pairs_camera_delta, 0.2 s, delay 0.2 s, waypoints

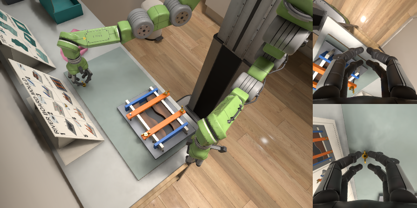R -374 -121 1107, -7 52 85, 80 -49 36, 13, tips 19 -14 146, 18 14 146, -18 14 147, -18 -14 146. L 145 205 873, -8 51 85, -22 83 -52, 5, tips 18 11 147, 18 -11 147, -18 -11 146, -18 11 147. Base. Camera 1789, 7 -52 -85

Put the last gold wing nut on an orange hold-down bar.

R: position x=+0 y=+1 z=+0 grip=+1 index index_x=+0 index_y=+0 index_z=+0 middle middle_x=+0 middle_y=+0 middle_z=+0 ring ring_x=+0 ring_y=+0 ring_z=+0 | L: position x=+0 y=+0 z=+0 grip=+1 thumb thumb_x=+0 thumb_y=+1 thumb_z=+0 index index_x=+0 index_y=+0 index_z=+0 middle middle_x=+0 middle_y=+0 middle_z=+0 ring ring_x=+0 ring_y=+0 ring_z=+0 | base forward=+0 left=+0 turn_left=+0.0
